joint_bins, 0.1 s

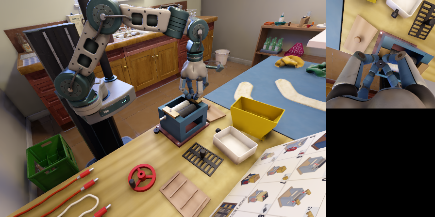R joints 31 -80 34 78 -1 68 172, 496 263 156, -1 0 -100, -53 -85 0, 20, tips 0 -19 157, 19 0 157, 0 20 158, -19 0 157. Torso joints 581. Base. Camera 816 -230 524, -59 55 -60, 73 68 -10

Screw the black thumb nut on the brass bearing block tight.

128 128 128 128 128 128 125 8 128 122 131 136 128 134 128 137 134 120 128 134 128 128 128 128
